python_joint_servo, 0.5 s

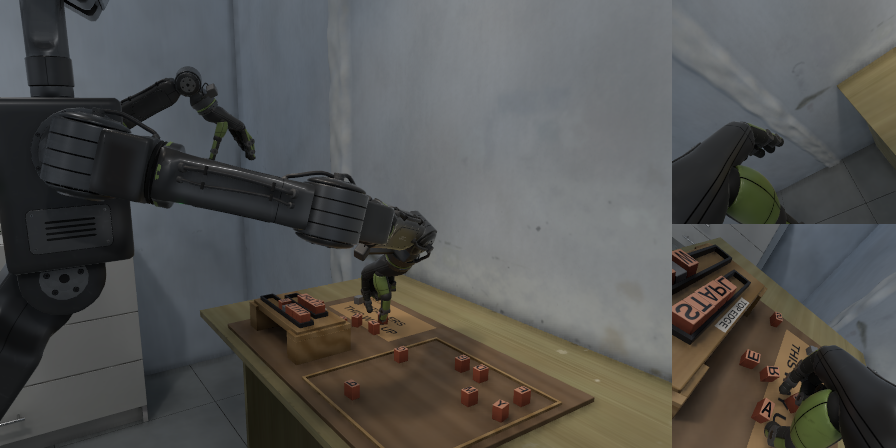R joints 74 26 -92 56 123 -55 -73, 570 -100 57, 1 5 -100, 7 100 5, 20, tips 15 22 124, 15 71 126, 6 43 74, -10 40 66, -21 39 59. L joints 84 79 -56 106 78 -85 29, 462 419 354, -1 0 -100, -100 -9 1, 96, tips 15 12 123, 21 -106 124, 4 -106 125, -13 -107 122, -28 -104 102. Torso joints 406. Base. Camera -33 -952 462, 50 84 -20, 86 -52 -1
right.servo_j([1.285, 0.459, -1.608, 0.971, 2.139, -0.964, -1.282])
right.gripper.move(0.020)
right.move_thumb(0.015, 0.022, 0.124)
right.move_index(0.015, 0.071, 0.126)
right.move_middle(0.006, 0.043, 0.074)
right.move_ring(-0.010, 0.040, 0.066)
right.move_little(-0.021, 0.039, 0.059)
left.servo_j([1.462, 1.385, -0.982, 1.852, 1.354, -1.487, 0.515])
left.gripper.move(0.096)
left.move_thumb(0.015, 0.012, 0.123)
left.move_index(0.021, -0.106, 0.124)
left.move_middle(0.004, -0.106, 0.125)
left.move_ring(-0.013, -0.107, 0.122)
left.move_little(-0.028, -0.104, 0.102)
torso.move(0.406)
base.move(0.000, 0.000, 0.000)

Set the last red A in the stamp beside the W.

right.servo_j([1.269, 0.457, -1.606, 0.972, 2.133, -0.957, -1.290])
right.gripper.move(0.021)
right.move_index(0.014, 0.071, 0.125)
